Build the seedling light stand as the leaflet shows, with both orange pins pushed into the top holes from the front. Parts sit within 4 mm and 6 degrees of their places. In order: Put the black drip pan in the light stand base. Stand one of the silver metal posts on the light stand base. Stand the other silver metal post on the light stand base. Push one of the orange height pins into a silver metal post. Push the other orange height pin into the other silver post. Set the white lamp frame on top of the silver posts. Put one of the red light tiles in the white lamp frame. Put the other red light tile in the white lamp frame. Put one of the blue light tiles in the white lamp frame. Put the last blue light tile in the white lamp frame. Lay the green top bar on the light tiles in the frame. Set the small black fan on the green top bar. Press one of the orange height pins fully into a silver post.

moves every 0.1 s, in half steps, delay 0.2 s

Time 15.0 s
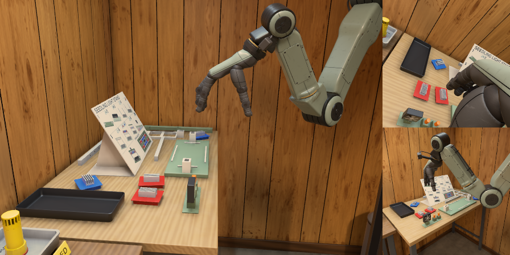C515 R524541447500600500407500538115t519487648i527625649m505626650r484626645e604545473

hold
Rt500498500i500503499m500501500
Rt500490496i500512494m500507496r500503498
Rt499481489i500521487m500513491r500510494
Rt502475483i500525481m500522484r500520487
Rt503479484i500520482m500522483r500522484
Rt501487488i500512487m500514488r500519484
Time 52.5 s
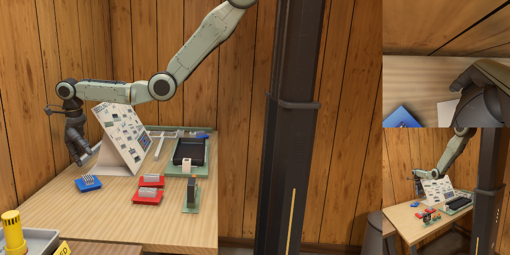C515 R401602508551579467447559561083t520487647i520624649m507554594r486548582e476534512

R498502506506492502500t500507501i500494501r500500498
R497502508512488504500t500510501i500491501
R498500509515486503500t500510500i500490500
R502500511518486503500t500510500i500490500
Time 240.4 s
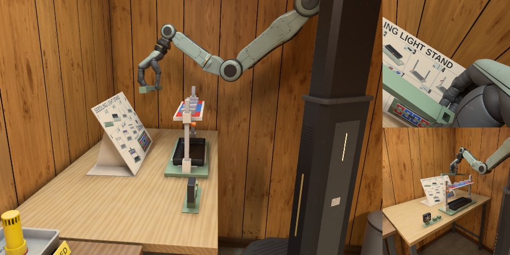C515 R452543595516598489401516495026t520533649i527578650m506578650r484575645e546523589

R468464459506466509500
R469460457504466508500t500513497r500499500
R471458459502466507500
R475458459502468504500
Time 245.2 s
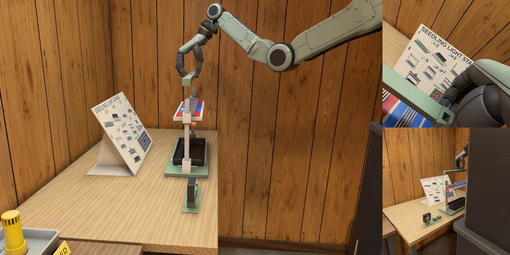C515 R503528558509600496401509505026t520533649i527578650m505577650r484575645e584509514

R578498493
R554512495
R521526498501500498500t499512497m500494497
R503522500
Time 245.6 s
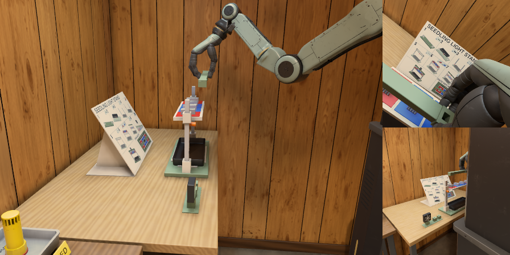C515 R517528557507600498400507504026t520533649i527578650m505577650r484575645e592519512

hold
hold
hold
hold
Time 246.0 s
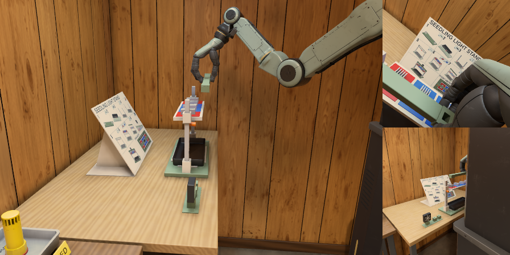C515 R517531557508600499400508504026t520533649i527577650m505577650r484575645e593520511

hold
R484506501
R469512502
R462514501499498502500
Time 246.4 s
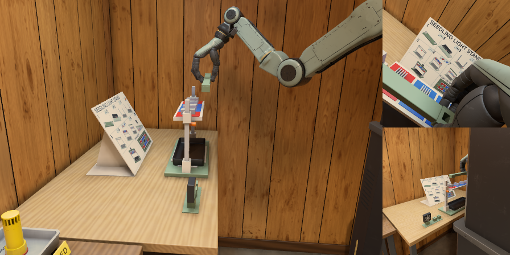C515 R516532557508600498400508504026t520533649i527577650m505577650r484575645e592520511

R462512501
R462512501
R462514501
R464512501499500502500
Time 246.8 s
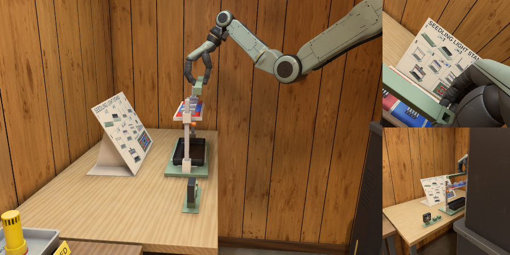C515 R507535557508600498400508503026t520533649i527577650m505577650r484575645e589516511

R470510500
R482504501
R494500501
hold
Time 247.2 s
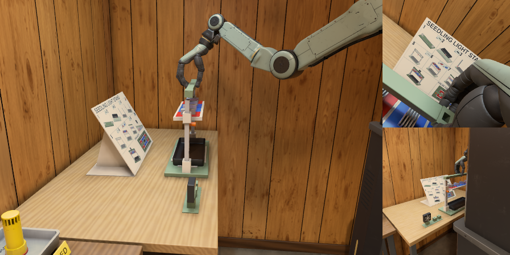C515 R501538558508600497400508503026t520533649i527577650m505577650r484575645e586513512

hold
hold
R501500498501500498500
R501502498501502498500
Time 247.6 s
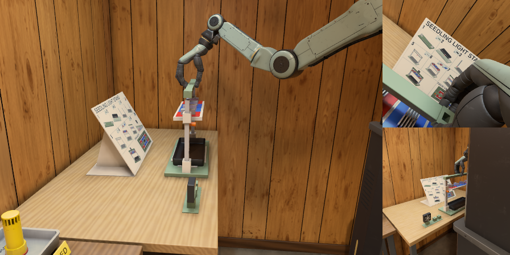C515 R501538558507600497400507503026t520533649i527577650m505577650r484575645e586513511

R501506498
R500508500
R500508500
R500508500
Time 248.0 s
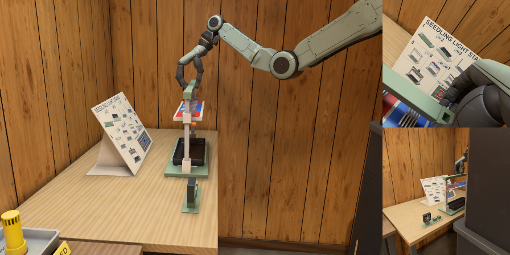C515 R501539558508600497400508504026t520533649i527577650m505577650r484575645e586514511

R500510500
R500508500
R503508500
R503510500
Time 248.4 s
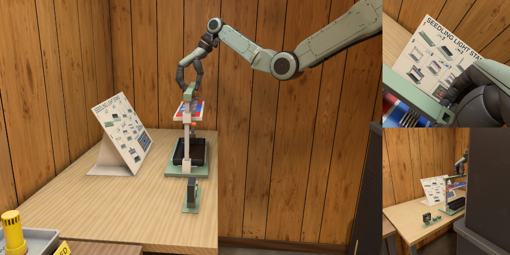C515 R501541558508600497400508504026t520533649i527577650m505577650r484575645e586515510

R500510500
R500508500
R501508498
R501510498
